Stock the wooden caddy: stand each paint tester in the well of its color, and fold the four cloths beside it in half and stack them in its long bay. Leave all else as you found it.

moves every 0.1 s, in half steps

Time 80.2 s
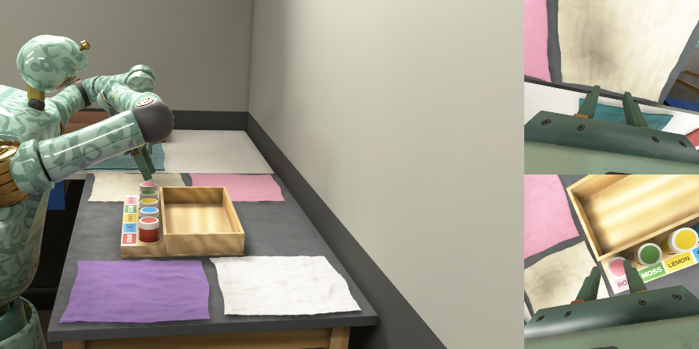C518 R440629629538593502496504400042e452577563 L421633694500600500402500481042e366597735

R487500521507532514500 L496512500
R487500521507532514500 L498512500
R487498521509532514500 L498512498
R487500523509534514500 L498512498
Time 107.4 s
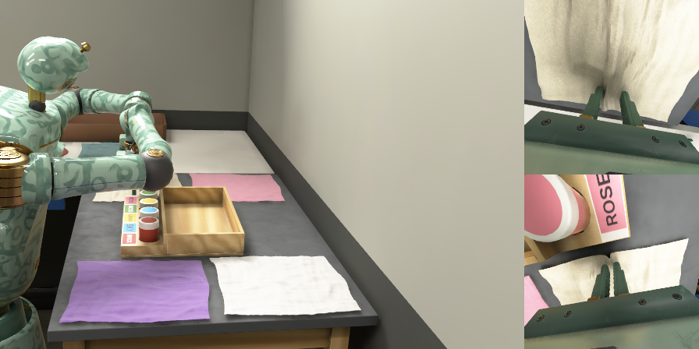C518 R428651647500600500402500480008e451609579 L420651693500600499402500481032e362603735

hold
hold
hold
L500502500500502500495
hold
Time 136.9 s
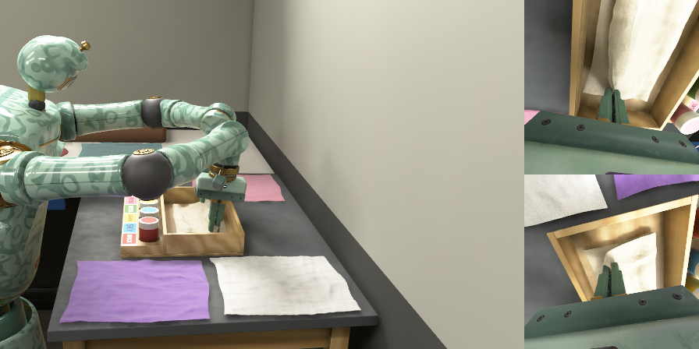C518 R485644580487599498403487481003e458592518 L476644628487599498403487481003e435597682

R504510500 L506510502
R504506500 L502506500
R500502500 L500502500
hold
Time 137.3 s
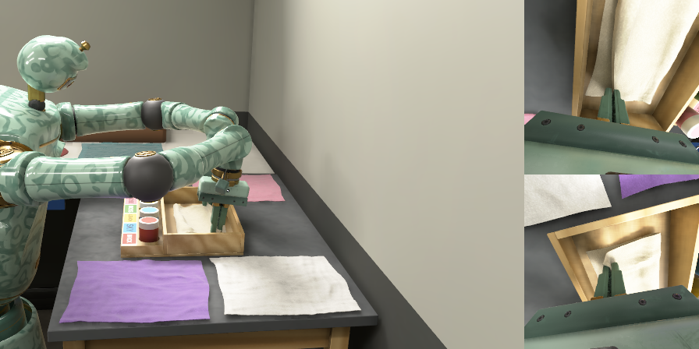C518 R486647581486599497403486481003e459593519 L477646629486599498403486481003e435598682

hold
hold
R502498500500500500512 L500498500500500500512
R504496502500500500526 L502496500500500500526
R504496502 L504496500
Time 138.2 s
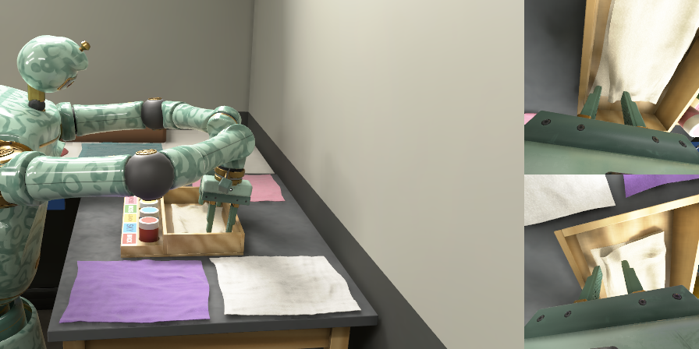C518 R488646581486599498403486481036e459593520 L479646629486599498403486481036e435598681

hold
hold
R496496498500500494479 L496496498500500494479
R492492498503500488464 L492494496501500488464
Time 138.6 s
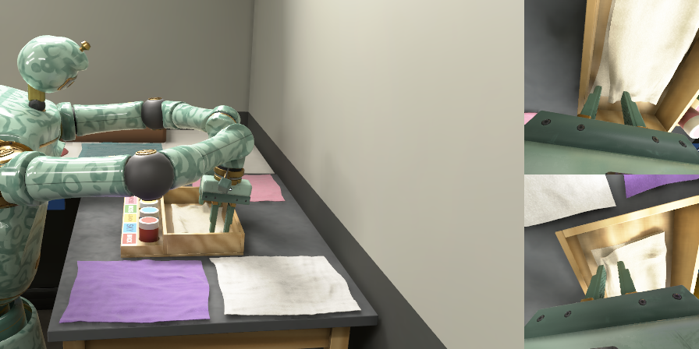C518 R488646581489599498402489481007e459593519 L479645629489599498402489481023e435598681

R490492496503500486500 L488494495503500486500
R492496496503500486500 L486498495503500486500
R494502494503500488500 L488502495503500488500
R492506492502500490500 L492506496502500490500
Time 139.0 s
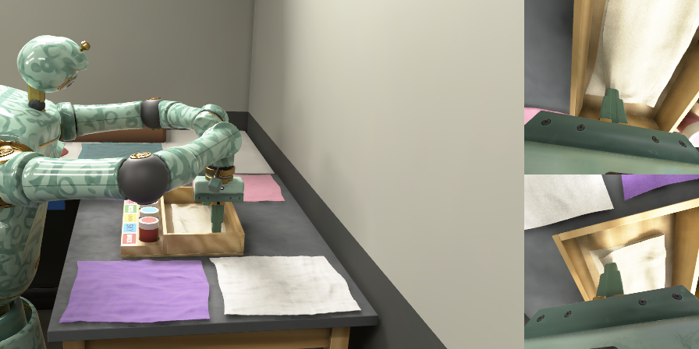C518 R486645580498600500402498481000e457593515 L477645628498600499402498481000e434598685

R496512494 L496510498
R498516498 L498514500
R498518500 L498516500
R498514500 L498512500
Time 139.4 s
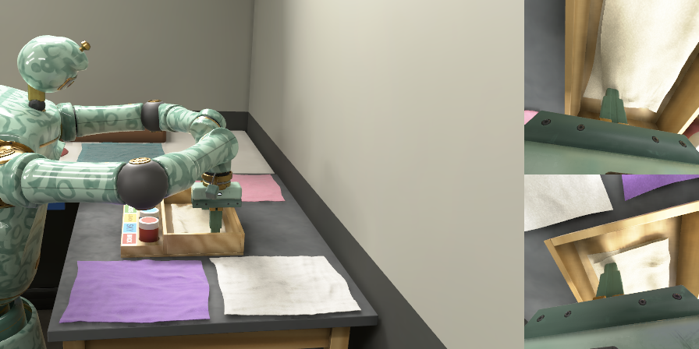C518 R486649579500600500402500481000e457595513 L476648627500600500402500481000e434600685

R498508500 L498506500
R500504500 L500504500
hold
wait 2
R500502500 L502500500
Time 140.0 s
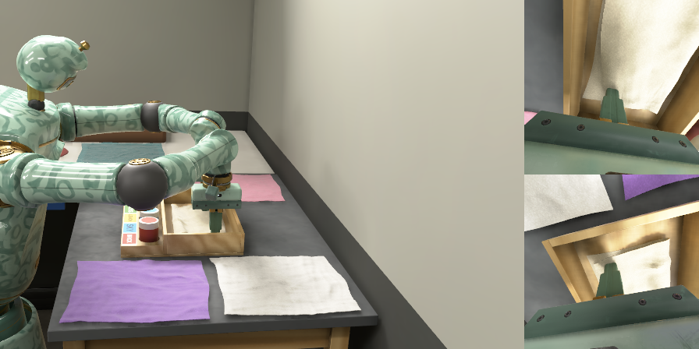C518 R486649579500600500402500481000e457595513 L476649627500600500402500481000e434601685

L506500502
L510500502
R502502498 L512500503
L514500503
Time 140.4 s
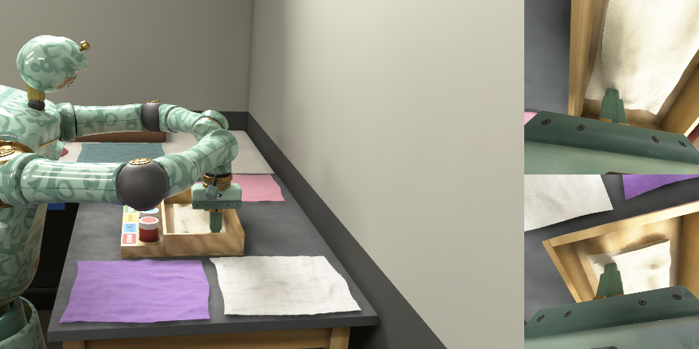C518 R486649579500600500402500481000e457595513 L478649628500600500402500481000e434601684

R502502500 L514500503
R502502500 L514500503
L514500503
R502502498 L514500503500500498500
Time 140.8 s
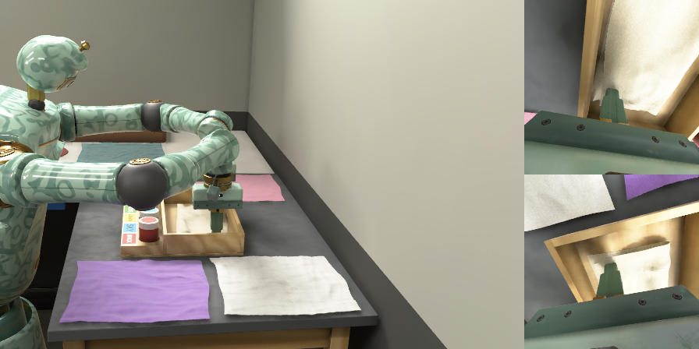C518 R487649579500600500402500481000e457595513 L481649628499600500402499481000e435600683

L510500502
hold
hold
hold
R500494500 L498494500
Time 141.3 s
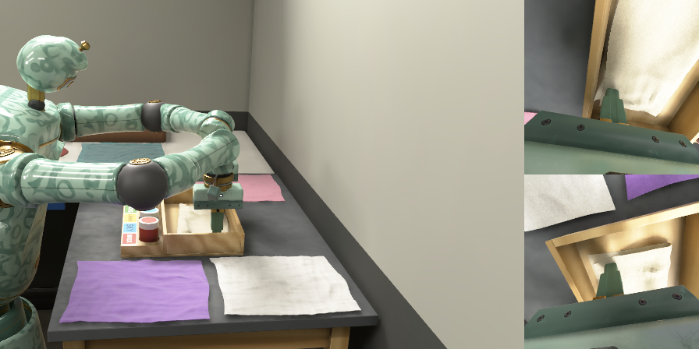C518 R487649579500600500402500481000e457595513 L482649629500600500402500481000e435600683

R500484500 L498484500
R500470502 L496472500
R498462506500500500540 L492462504500500500540
R493456518500500500540 L487458515500500500540
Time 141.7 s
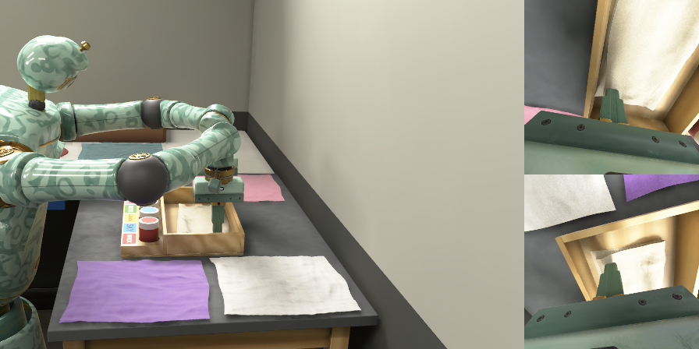C518 R487644579500600500402500481008e457592514 L482644629500600500402500481012e435597683

R491454530500500500540 L487454525500500500540
R490454538500500500514 L485456531
R490458538 L488456535
R493466532 L489464530
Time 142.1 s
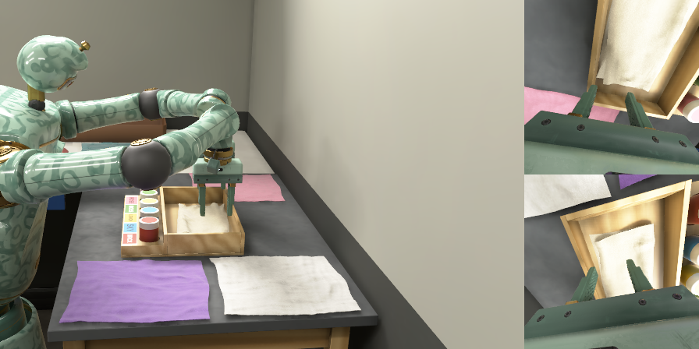C518 R485635586500600500402500481053e458587520 L479635635500600500402500481052e432592688

R495472524 L491472522
R495480518 L493480514
R495486512 L494486510
hold
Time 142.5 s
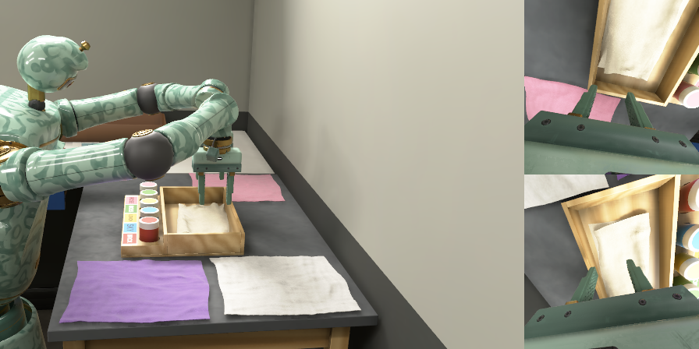C518 R485631590500600500402500481053e458584524 L478631639500600500402500481052e430589691

R498496502
hold
hold
B500501500
B502510501
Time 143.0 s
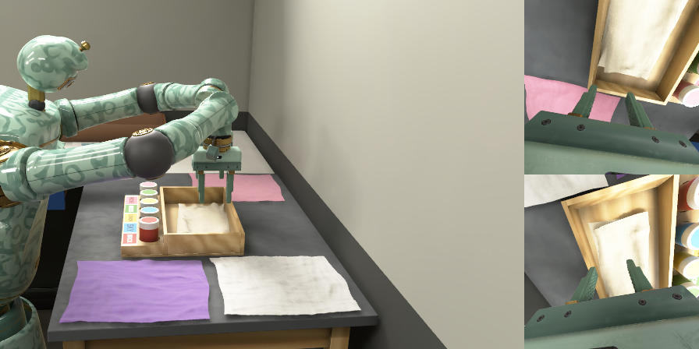C518 R485631591500600500402500481053e458584524 L478631639500600500402500481052e430589691

B505524502
B507535502
L500500508 B507536502
B505526501
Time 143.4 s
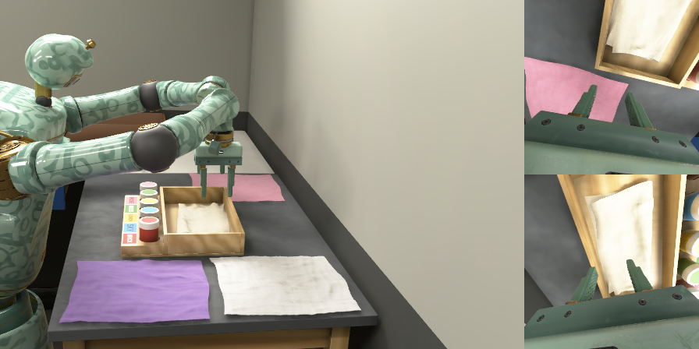C518 R485631605500600500402500481053e458584537 L478631653500600500402500480052e429589704

hold
hold
hold
hold
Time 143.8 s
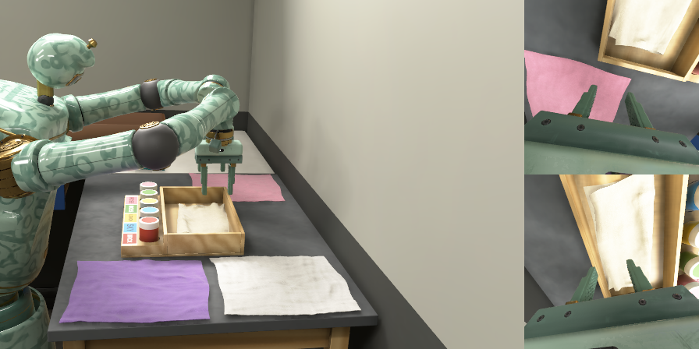C518 R485631606500600500402500481053e458584540 L478631655500600500402500480052e429589707

hold
hold
hold
R496498508 L496498508
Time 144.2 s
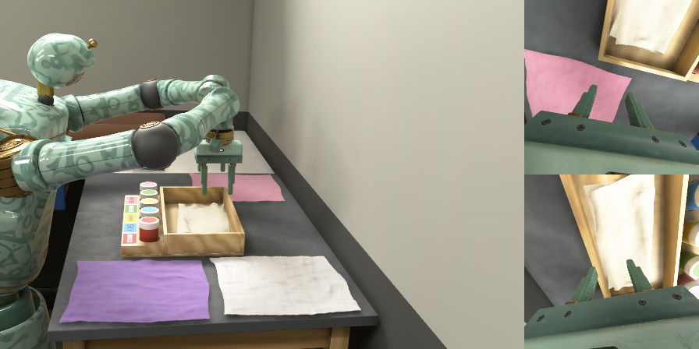C518 R485631607500600500402500481053e458584540 L478631655500600500402500480052e429589707

R493498518 L493500516
R491498528 L491500528
R488500537500500498500 L488500533500500498500
R485500547 L486500543
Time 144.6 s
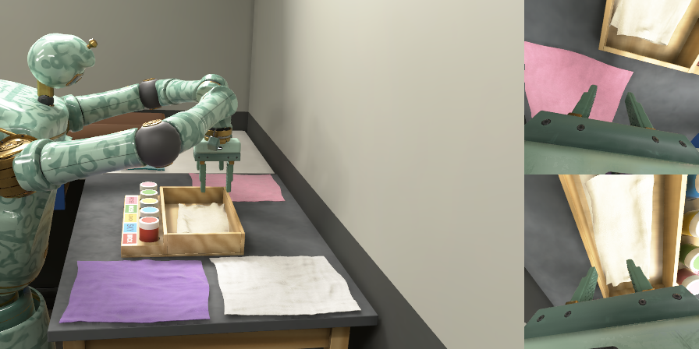C518 R483631611500600500402500481053e459584545 L476631659500600500402500480052e427589712

R483498557500500498500 L481500553500500498500
R478498567500500498500 L479500563
R476498575502500496500 L476502571502500498500
R476498577 L476502575502502498500
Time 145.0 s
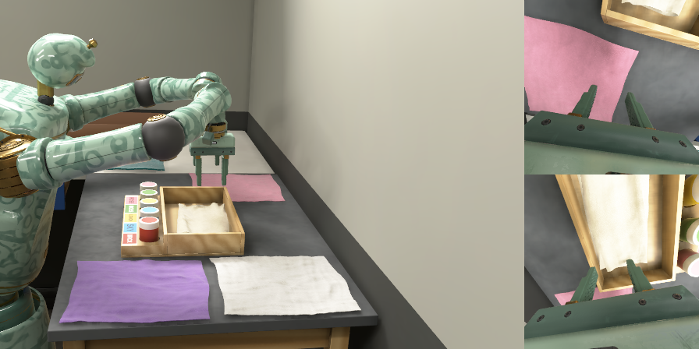C518 R479631626502600500402502481053e459583556 L472631673502600500402502480052e420590722

R476500577 L476502575500502498500
R476500579500500496500 L476504573500500498500
R476500579 L476510571
R476506573 L476520569502500498500
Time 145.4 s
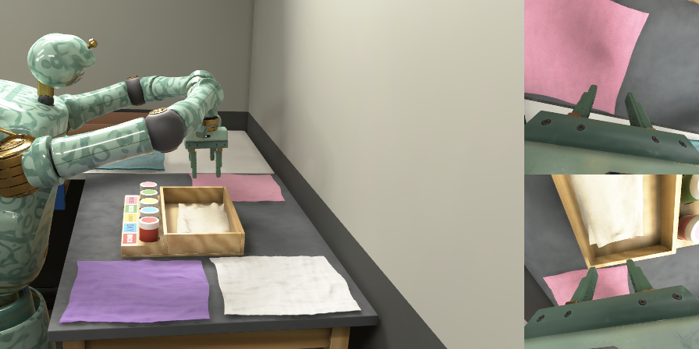C518 R474631642503600500402503481053e457583572 L467633688504600500402504481052e410591732

R476518567502500498500 L476528567
R477534557 L479532563
R480546545 L481532557
R487552527 L486536541
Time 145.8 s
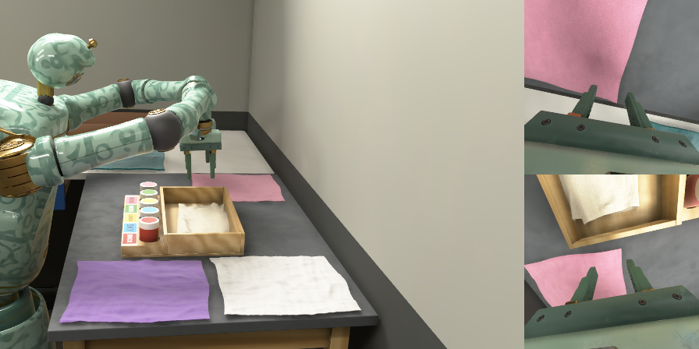C518 R470637654504600501402504481053e454587583 L463639701505600501402505481052e400595739

R493552512e506540508 L491538524
R498544502 L496538508
R500536498 L500532502
R500524498 L500522500
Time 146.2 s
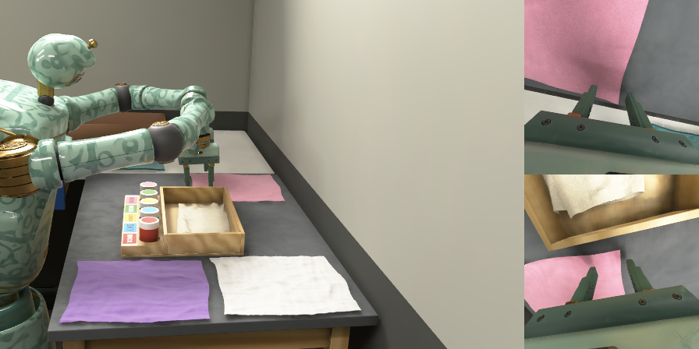C518 R469647656504600501402504481053e455594584 L462647705504600501402504481052e398599741

R498516498 L498516500
R498514500 L498512498
R500514500 L498512498
R500512500 L500510498
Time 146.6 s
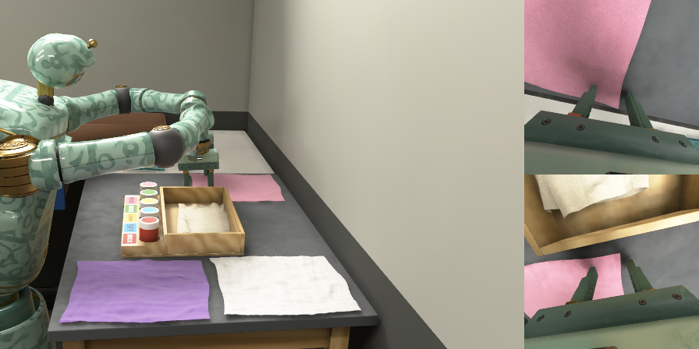C518 R469650656504600501402504481053e456596584 L462650705504600501402505481052e398601741

R500510498 L498508500
L498504500
hold
hold
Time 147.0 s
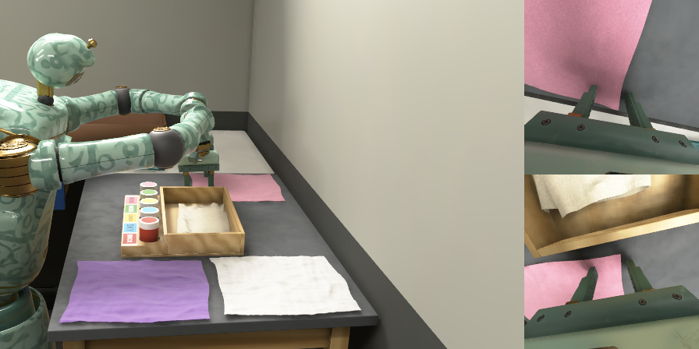C518 R469652656504600501402504481052e456597584 L462651705505600501402505481051e398601741

R500504500498500498495 L502504500500500500496
R504504500498500498490 L504502500500500500491
R506504500 L508502502
R510504501500500498494 L508502502500500500494
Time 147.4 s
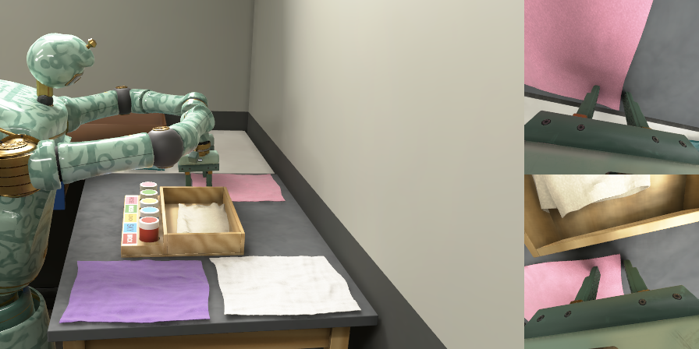C518 R469652656503600500402503481038e456597585 L462651705504600501402504481037e398601741

R512504501 L508502502
R512502501500500498493 L508502502500500498495
R512502501 L510502503
R510502501500500498495 L510502503500500498494
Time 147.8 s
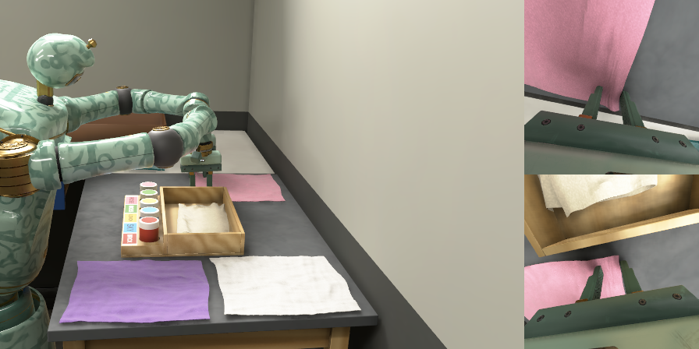C518 R471652656503600501402503481032e455597585 L463652705504600501402504481033e399601741

R510502503 L508502500
R508502502500500498494 L508500500500500498494
R508502502 L508500500
R508502500500500498494 L508500500500500500495
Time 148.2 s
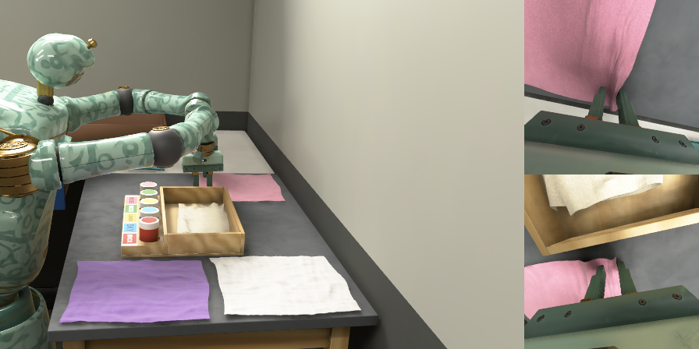C518 R472652657503600501402504481017e455597585 L465652705504600501402504481017e400601740

R510502501 L508500500500500500500
R508502500500500498495 L506500500500500500496
R508502500 L506502502
R506502500500502498497 L506500502500500500496
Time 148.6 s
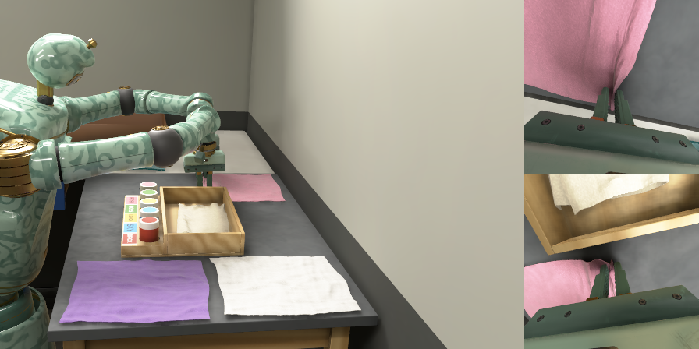C518 R474652657504600501402504481007e455597586 L466652705504600501402504481008e401601739

R508502500 L506500502
R508502500500500500495 L506502502
R510502501 L508502500500500498495
R508502500 L508502500
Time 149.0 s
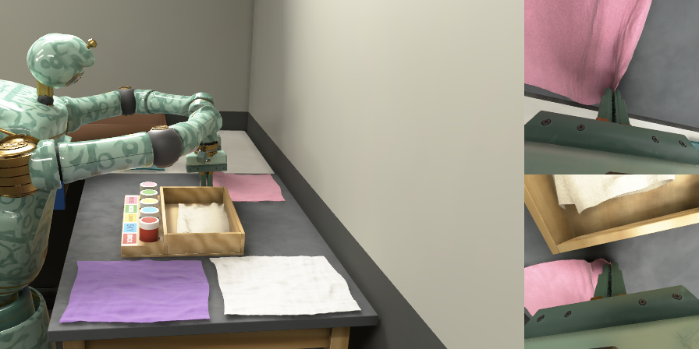C518 R475652657504600501402504481003e455597587 L468652706504600501402505481003e402601739

R506502500 L506502500500500500500
hold
hold
hold
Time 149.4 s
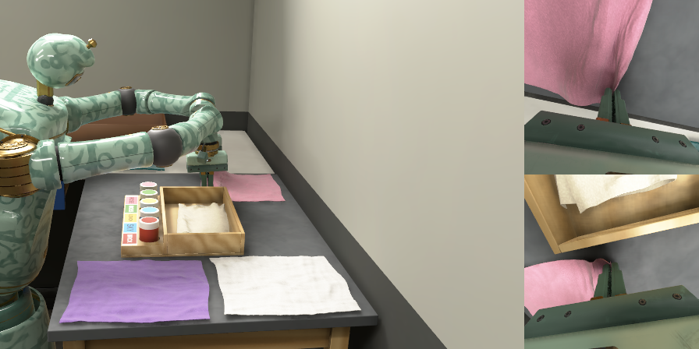C518 R475652657504600501402504481003e455597587 L468652706504600501402504481003e402601739

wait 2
R502496500 L500496500
R502490500 L500490500
R502482500 L498482500
R498474500 L496474500
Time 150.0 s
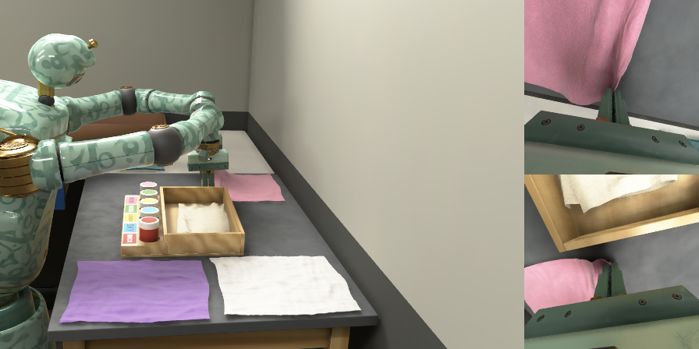C518 R476651657504600501402504481003e454595587 L468650706504600501402504481003e402600739

R498468500500500498500 L496468498500500498500
R500464500 L496462498
R498456498500500496500 L494456498502500496500
R496450498502500492500 L494450498502500492500
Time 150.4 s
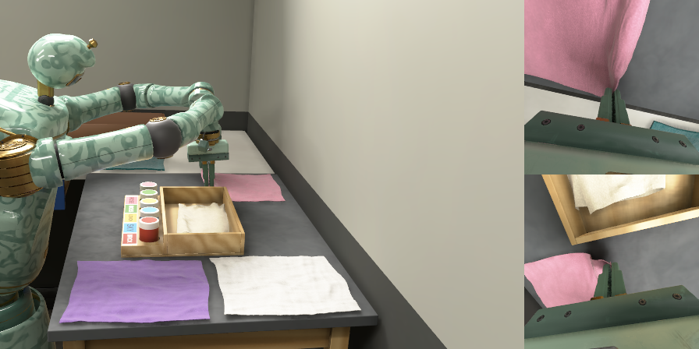C518 R476644657505600501402506481003e454591587 L468644706505600501402505481003e401597739

R496444498503500488500 L494444498503500488500
R496440498503500484500 L492440498503500486500
R492432496503500480500 L492432496503500480500
R490426495505500478500 L492426496503500476500
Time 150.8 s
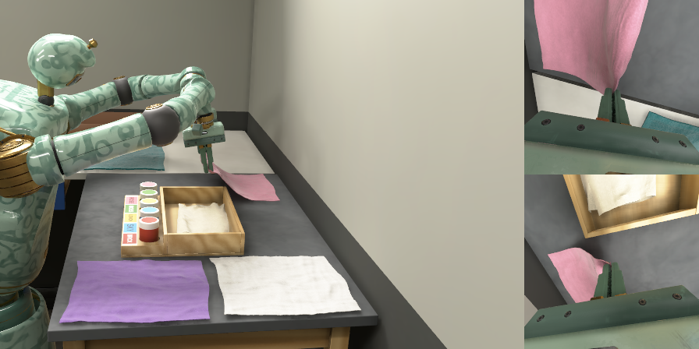C518 R475632657515599503403516481003e453582584 L467632705515599503403515481003e398593740

R490424495505500476500e491456483 L492424496505500476500
R492424496503500476500e487456487 L492424496505500476500
R492428496503500476500e489460487 L492428494505500476500
R492430496505500474500e485458483 L492430494505500474500
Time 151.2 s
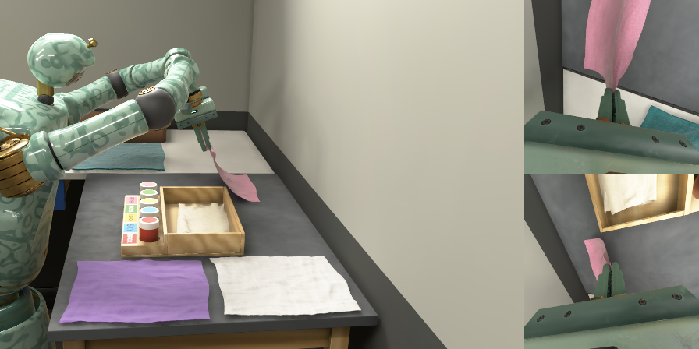C518 R473615656534594507408535482003e450573581 L465614704534594507408535482003e393588742

R492434494505500474500e483456485 L492434494505500474500e480482507
R492434492503500474500e483460485 L494434494505500474500
R490430493505500472500e479456487 L492430492505500474500
R490432493505500472500e479460487 L490434491505502472500
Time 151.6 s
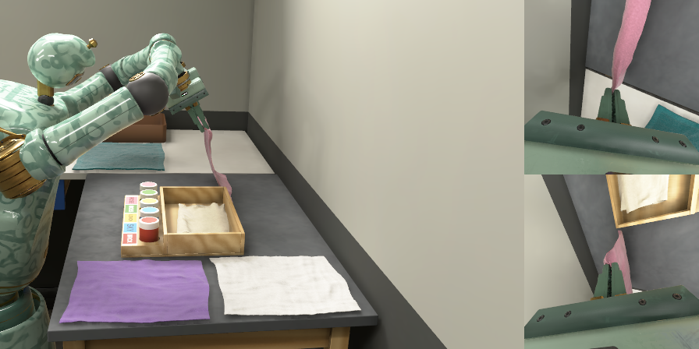C518 R472601655552585510417553484003e447564577 L464600703551585511416552484003e389584742

R494434492505500474500 L492434492503500472500
R493432490505500476500 L492434492503500476500
R491430485503502478500 L493428488505500478500
R491430481503502480500 L493428482505500480500
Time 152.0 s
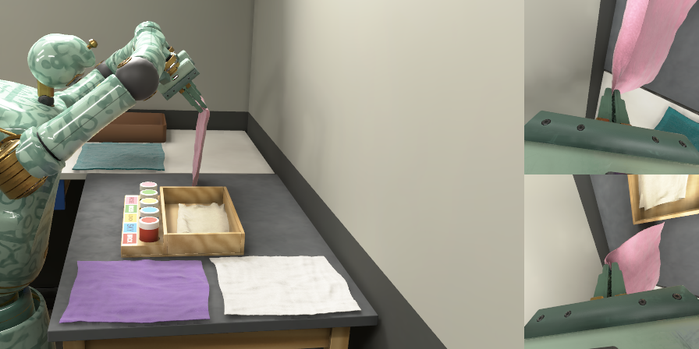C518 R471586652566574513427567486003e442556574 L462586701566574513427567486003e386581742

R493434476503500484500 L493434474503500484500
R496442466503500488500 L496442466503500488500
R501460452 L499460450
R503478440500500498500 L501478438
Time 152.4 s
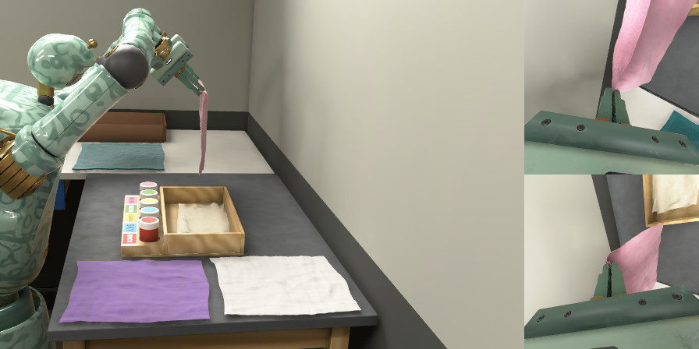C518 R470576647572568514433573487003e438550567 L462575695572568514433573487003e389574738

R506490430 L506490430
R504496426500500502500 L506494426500500502500
R504496424498500504500 L504496424
R504498424498500504500e508510430 L504498424498502502500
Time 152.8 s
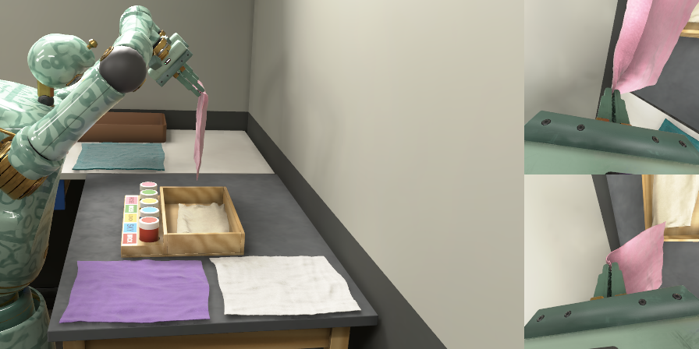C518 R471574631571569514433573487003e439549552 L463573679571569515432573487003e398567730

R504500424500502504500 L504500424498502504500
R504502424500502504500 L506502424
R504500424 L504502424500500502500
R504500424498500504500 L502500424500500502500
